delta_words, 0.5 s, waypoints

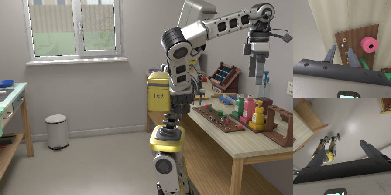R 368 204 920, 0 100 0, -18 0 -98, 110. L 368 632 1962, 0 100 0, 99 0 -16, 39. Base. Camera 1534, 0 28 96, 100 1 0

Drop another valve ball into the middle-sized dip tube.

R right 1 L right 2 down 30 near 1 close 15 B500500500
